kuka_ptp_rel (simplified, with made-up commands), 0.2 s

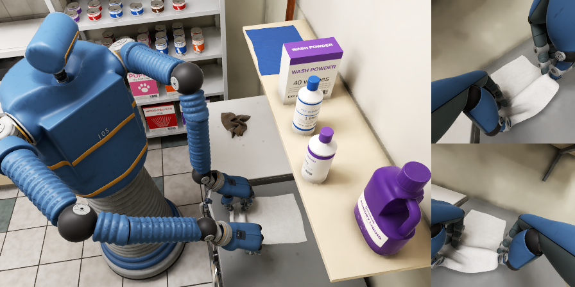R joints 89 8 56 65 96 20 -150, 793 87 927, -10 16 -98, 83 56 1, 0, tips 25 64 198, 37 85 201, 8 76 198, -22 81 194. L joints 110 -8 13 100 74 42 -20, 661 217 876, 0 1 -100, -68 -73 -1, 34, tips 26 -42 198, 37 -102 200, 7 -103 199, -22 -105 193. Torso joints 437. Camera 1086 -393 2253, -42 48 -77, 80 60 -5

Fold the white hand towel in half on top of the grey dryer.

L: PTP_REL {A1 -0.15, A2 0.31, A3 -0.26, A4 -0.53, A5 0.03, A6 -0.30, A7 -0.56}
L: GRIP(15.0)
L: SET_index({index_x 0.0, index_y 3.3, index_z -0.1})
L: SET_middle({middle_x 0.0, middle_y 3.1, middle_z 0.0})
L: SET_ring({ring_x 0.0, ring_y 2.5, ring_z 0.0})
